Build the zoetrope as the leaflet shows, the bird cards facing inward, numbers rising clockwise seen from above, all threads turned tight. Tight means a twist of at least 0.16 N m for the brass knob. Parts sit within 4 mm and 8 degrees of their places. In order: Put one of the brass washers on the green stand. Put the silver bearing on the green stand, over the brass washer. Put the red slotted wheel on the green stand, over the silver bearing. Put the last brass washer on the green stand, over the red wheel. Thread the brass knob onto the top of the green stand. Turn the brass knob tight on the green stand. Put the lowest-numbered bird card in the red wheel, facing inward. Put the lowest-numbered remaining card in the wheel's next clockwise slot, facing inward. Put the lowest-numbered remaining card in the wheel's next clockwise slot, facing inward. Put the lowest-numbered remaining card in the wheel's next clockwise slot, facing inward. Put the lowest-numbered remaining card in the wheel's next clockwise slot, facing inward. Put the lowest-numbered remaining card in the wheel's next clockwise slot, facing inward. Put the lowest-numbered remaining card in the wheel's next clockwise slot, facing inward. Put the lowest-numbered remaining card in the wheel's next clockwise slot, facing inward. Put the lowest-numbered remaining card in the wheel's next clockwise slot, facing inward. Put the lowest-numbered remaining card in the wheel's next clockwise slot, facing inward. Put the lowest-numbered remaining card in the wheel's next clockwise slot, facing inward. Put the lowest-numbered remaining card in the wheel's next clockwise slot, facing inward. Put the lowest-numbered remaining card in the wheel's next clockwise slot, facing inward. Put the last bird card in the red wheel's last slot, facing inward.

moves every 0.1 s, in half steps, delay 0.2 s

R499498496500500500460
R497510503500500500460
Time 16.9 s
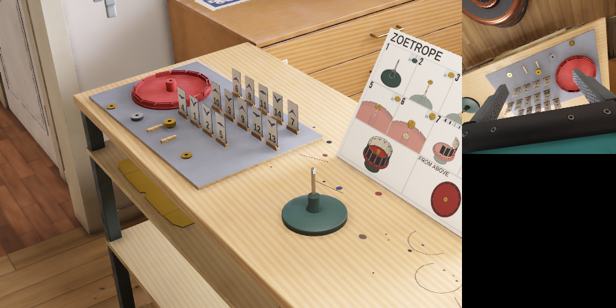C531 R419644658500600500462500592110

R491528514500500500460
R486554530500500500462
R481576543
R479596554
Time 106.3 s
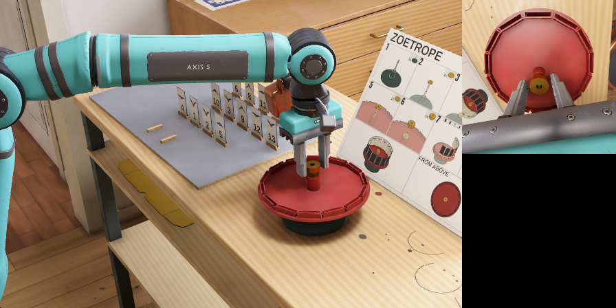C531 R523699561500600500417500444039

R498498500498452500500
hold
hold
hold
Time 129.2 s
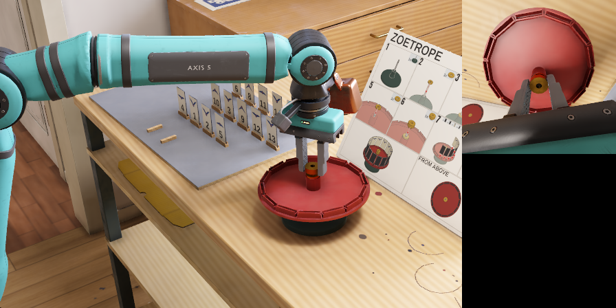C531 R523699561500600500418500557029

R498498500500622498500
R498498500500622498500
R498498500500622500500
R498498500500622500500
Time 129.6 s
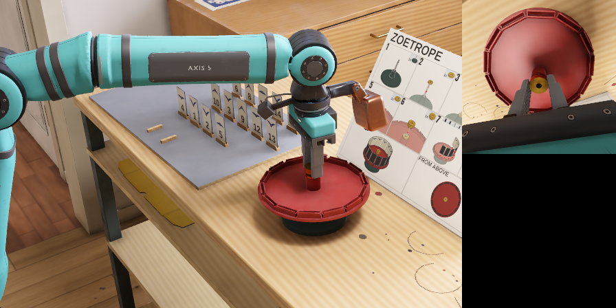C531 R523699561500600500478500598029

R498498500498622500500
R498498500498622500500
R497498503498620500500
R498498502500620500500
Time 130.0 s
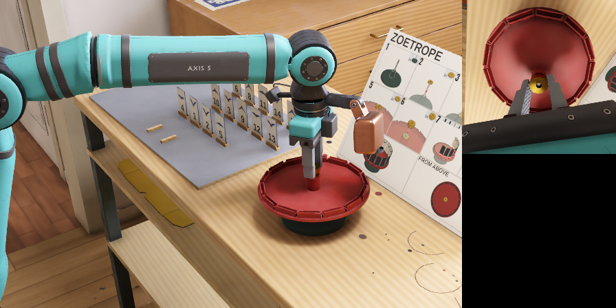C531 R523699561500600500552500585028

R498498502500608500500
R498498502500592500500
R498498502500572500500
R498498502500560500500
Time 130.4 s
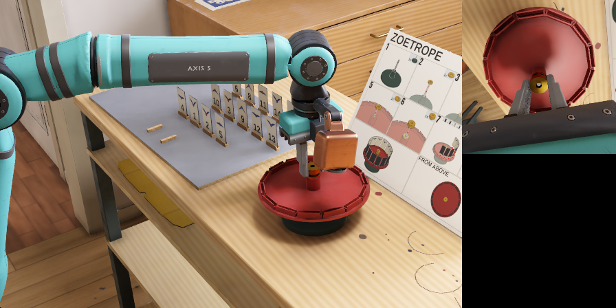C531 R523699561500600500595500530027

R498498502500548500500
R498498502500538500500
R498498502500524500500
hold
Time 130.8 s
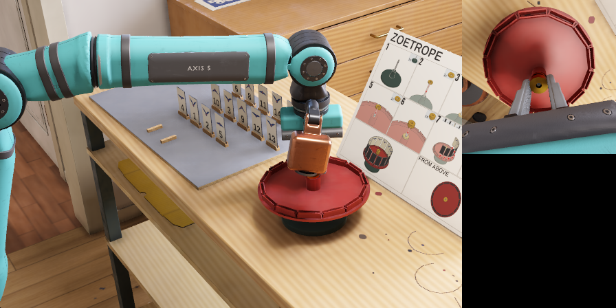C531 R523699561500600500600500493027

hold
hold
R498498502500524500500
R498498502500548500500
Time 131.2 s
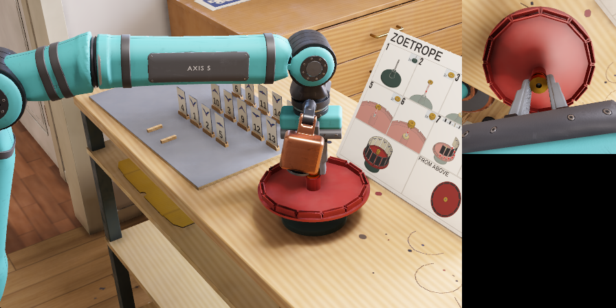C531 R523699561500600500599500486027

R498498502500560500500
R498498502500554500500
R498498502500546500500
R498498502500538500500
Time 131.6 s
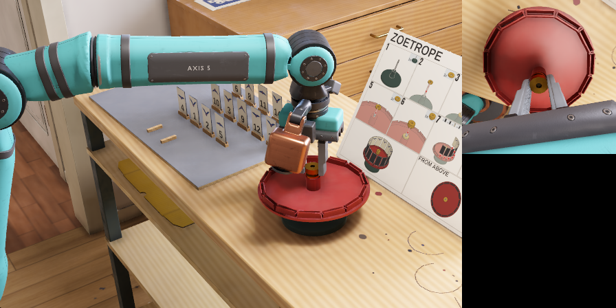C531 R523699561500600500592500460027

R500498502500524500500
R500498502500512500500
hold
hold
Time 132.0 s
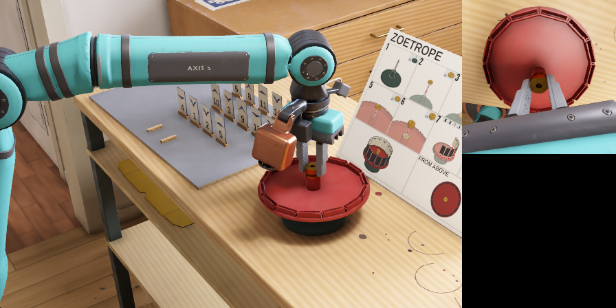C531 R523700561500600500582500442027

hold
R498498500500500500500
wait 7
R498496500500500500512
hold
hold
R496498501
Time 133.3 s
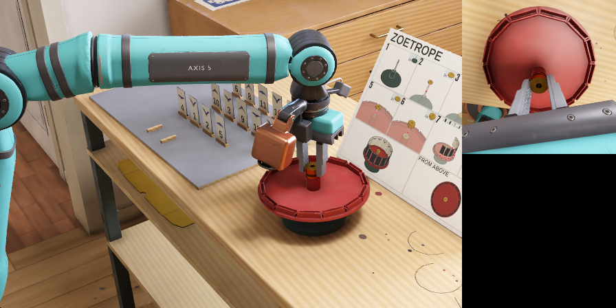C531 R523700561499600500581500442027

R496492501
R497472503500500498500
R494450512
R478438540500492498500
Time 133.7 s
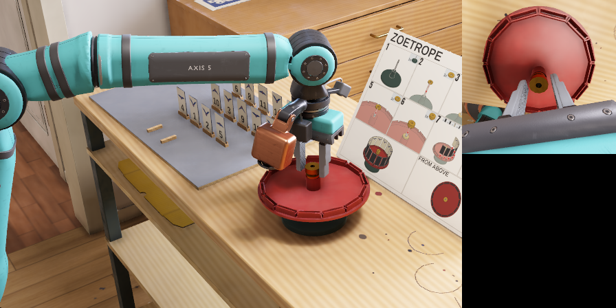C531 R523699561499600500581501442039

R459444571500482500500
R437466602500472500500
R425488620500464500500
R421504629500458500500
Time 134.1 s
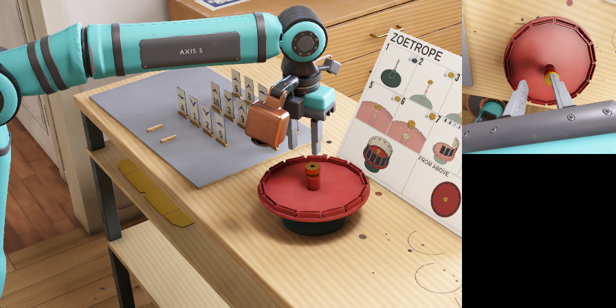C531 R519690569500600500585500447039

R419508631500456500500
R419510633502452500500
R419510631502450500500
R419508631502448502500
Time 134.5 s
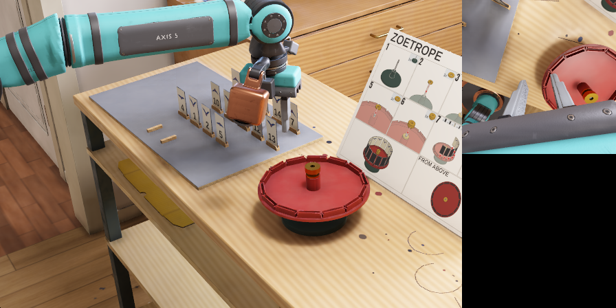C531 R505690591500600499595499470039

R421508631500448502500
R421510631500448502500
R419510631502448500500
R419510631502450500500
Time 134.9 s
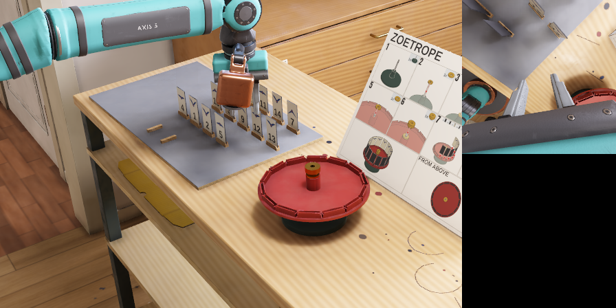C531 R490692615500600499600500502039

R419510631502452500500
R421510631502454502500
R422512628502458502500
R430516616502466502500
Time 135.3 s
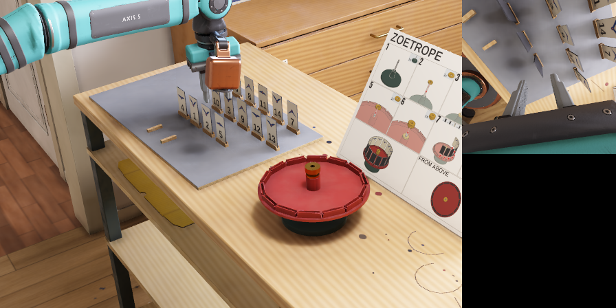C531 R476694638501600499595500532039

R439522600502474500500
R456528569502484500500
R472530541
R487522517500496502500
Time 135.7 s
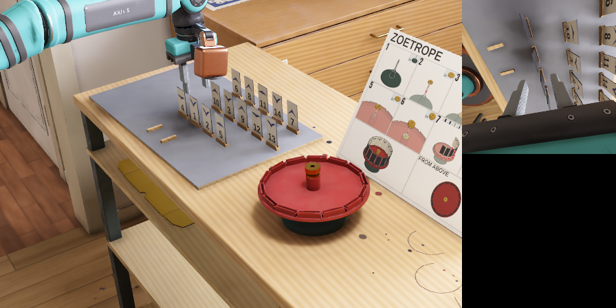C531 R463698659501600500586500551039

hold
hold
hold
hold
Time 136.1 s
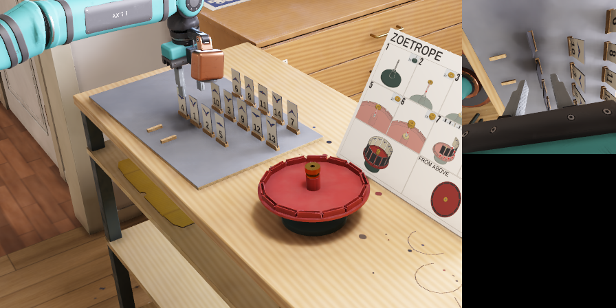C531 R461702662500600499585500553039

hold
hold
R501496494
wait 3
R500500498
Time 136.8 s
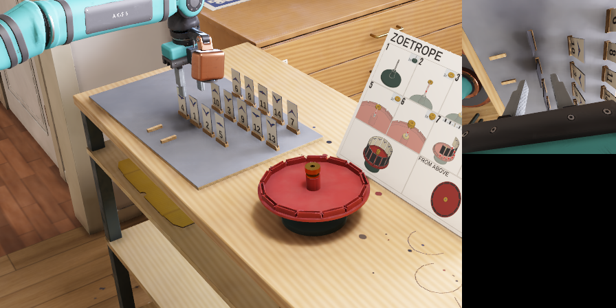C531 R461701662500600500585500553039

R499512496
R499526496
R499538496
R500542498
R500538498
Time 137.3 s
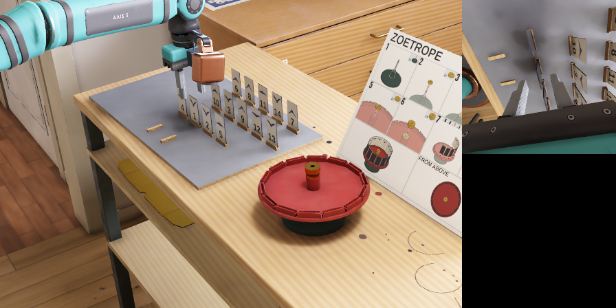C531 R461703662500600500585500553039

R500530498
R499516496
hold
hold
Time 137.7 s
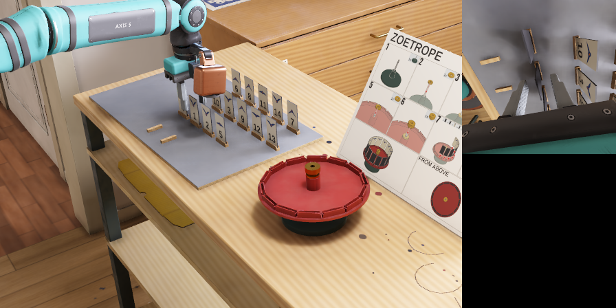C531 R461710662500600500585500553039

hold
R498498498502500500461
hold
hold
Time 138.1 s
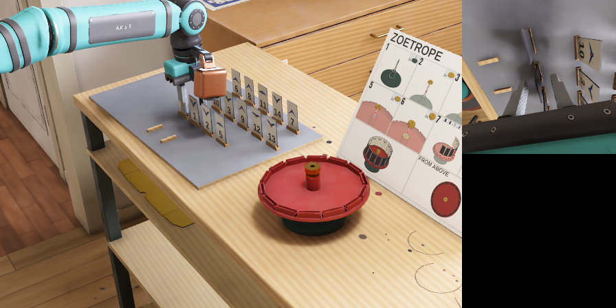C531 R461712662500600500585500553039

hold
R500492498
R500472498
R500448498
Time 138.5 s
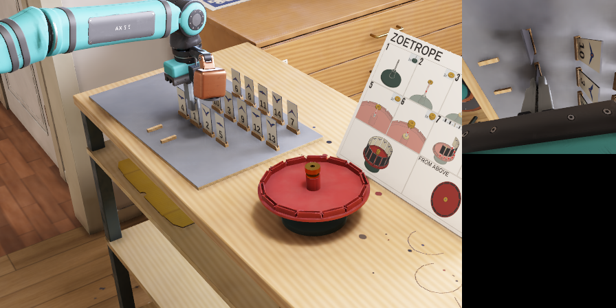C531 R461712662500600500585500553002

R500414498
R503390493
R517380478500496500500
R537388455502488502500
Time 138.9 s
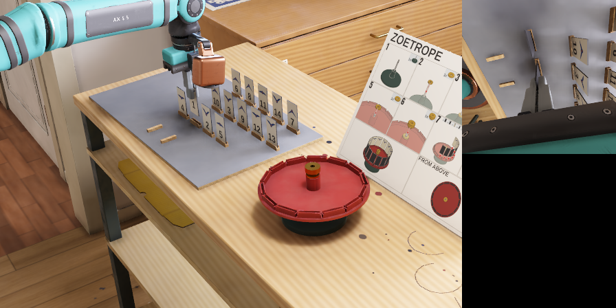C531 R461702662500600500585500553001

R563418426503480503500
R583448403505472505500
R594472389505466505500
R597480386508464506500
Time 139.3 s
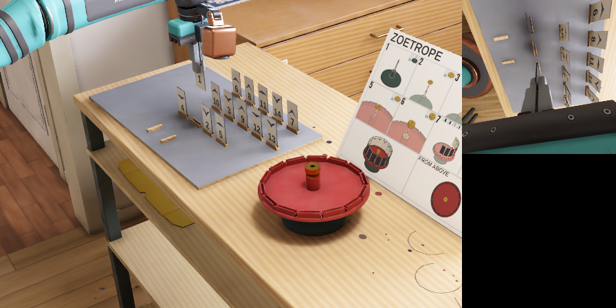C531 R469684653499600502580500560001

R595484384508462506500
R595484386506460507500
R595484384506458507500
R597484386504456507500
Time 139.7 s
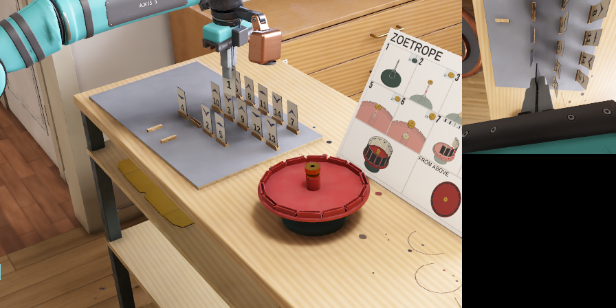C531 R487681634493600506564500577001

R597484384504458507500
R595484386504458507500
R595484384504462507500
R593484387502464508500
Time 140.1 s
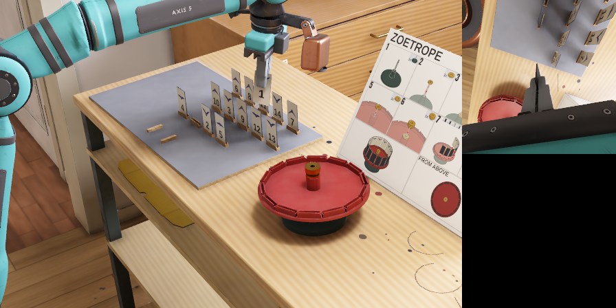C531 R505678613487599506542500591001

R587486394500470508500
R577488407499476506500
R561492427501484504500
R545496445
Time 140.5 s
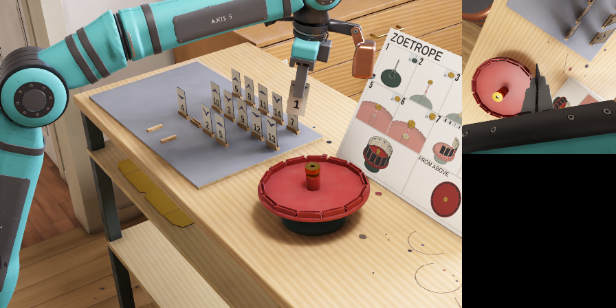C531 R522676594481598505521500598001

R524498470
R508498488
hold
hold
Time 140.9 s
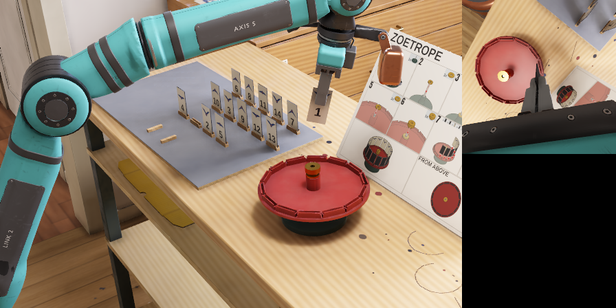C531 R530675585479598504516499599001

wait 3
R497498503
R497498505
hold
hold
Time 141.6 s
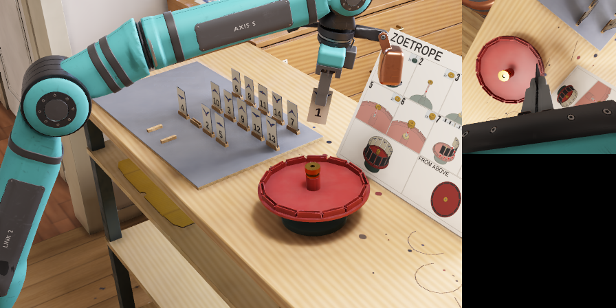C531 R530675584479598504516499599001

hold
R496516501
R496538501
R496562501
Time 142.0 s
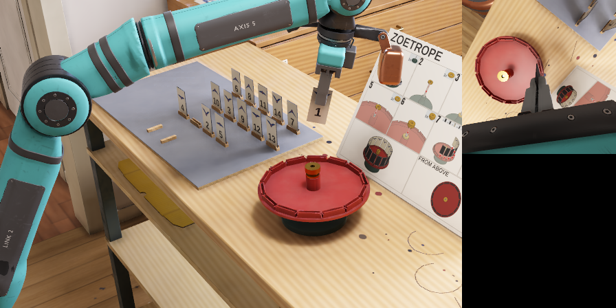C531 R530675585479598504516500599001

R498574500
R498570500
R498558500
R496538501
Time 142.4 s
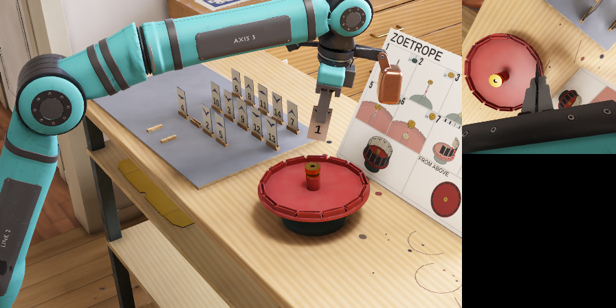C531 R529687585479598504516500599001

R496524501
R498516500
R498512500
R500508500
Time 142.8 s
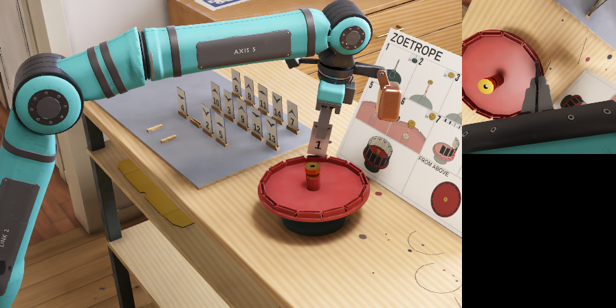C531 R529694585479598504516500599001

R500504500500504498500
R498502500497504488500
R494500501495504479500
R488500503495504470500
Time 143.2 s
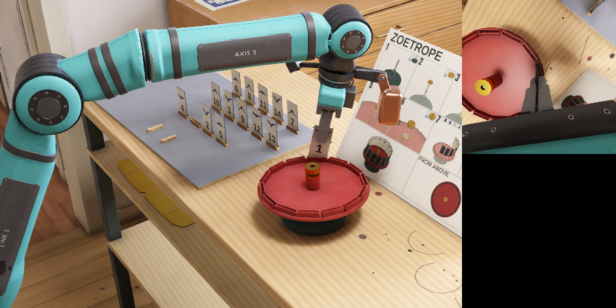C531 R530696585480598504517500598001

R484502504495502468500
R482502504497494476500
R480500504497486486500
R472498504499470496500
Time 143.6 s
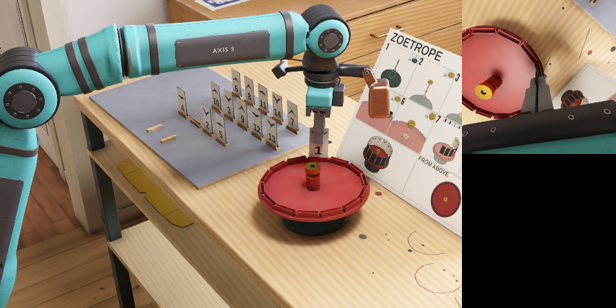C531 R528697585494600501519500598001

R462498503500456500500
R453496500500448500500
R450496497500448500500
R460498497500458500500
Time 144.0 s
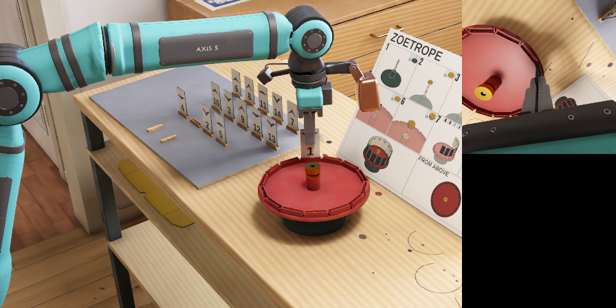C531 R523697586500600500499500600001

R472496496500470500500
R485498497500484500500
hold
hold
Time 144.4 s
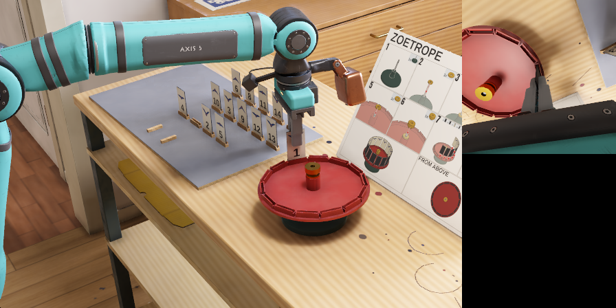C531 R517697585500600500474500597001

hold
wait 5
R498496500500500500515
hold
hold
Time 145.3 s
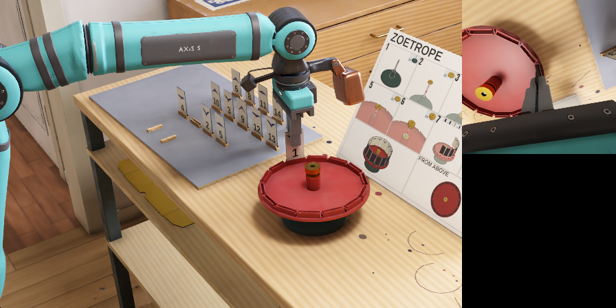C531 R516697585500600500473500596001

hold
R498486498
R498464498
R494436508500502500500
R483414522500508500500
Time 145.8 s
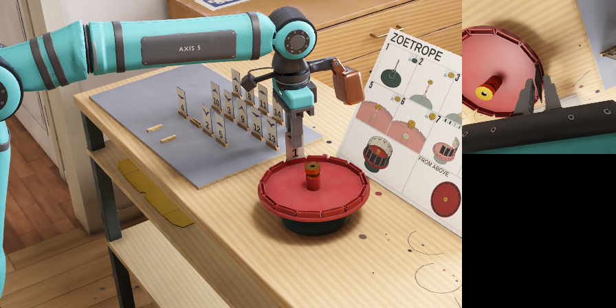C531 R516697585500600500473500596016

R464418549500522500500
R439442582500538500500
R421474606500554500500
R414494620500564500500
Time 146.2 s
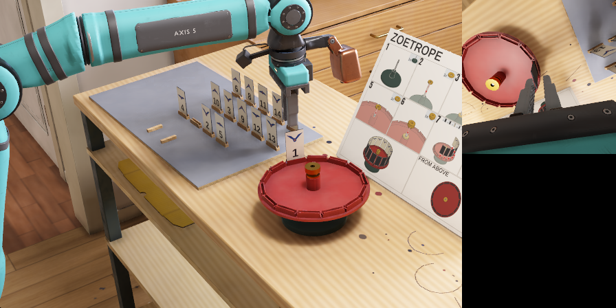C531 R514684588500600500478500598016

R412506620500572500500
R412514620502576500500
R412524618502578500500
R414532616502578500500
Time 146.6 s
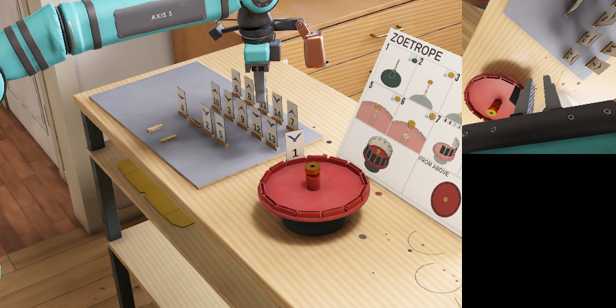C531 R499681608500600500516500599016

R415540616500574500500
R417548613500570502500
R423550604502562502500
R432552591502550500500
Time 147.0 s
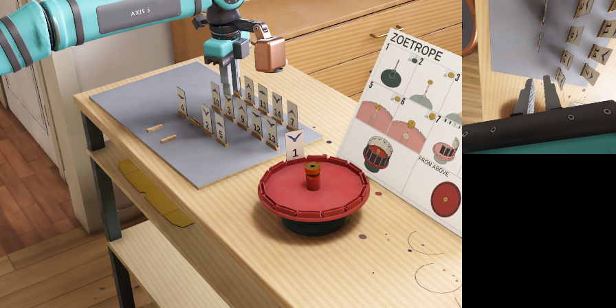C531 R486686626501600500555500583016

R448550569502534500500
R465548545500518500500
R483536522500508502500
hold
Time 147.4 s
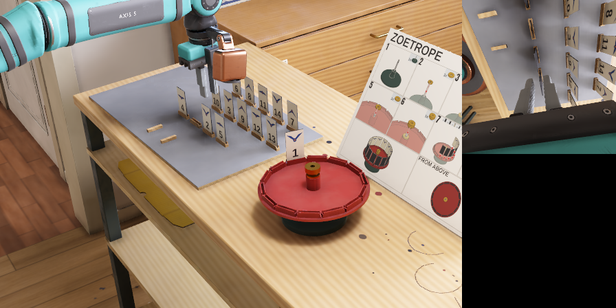C531 R471696646501600499583500556016

hold
R498498498502500500500
hold
hold
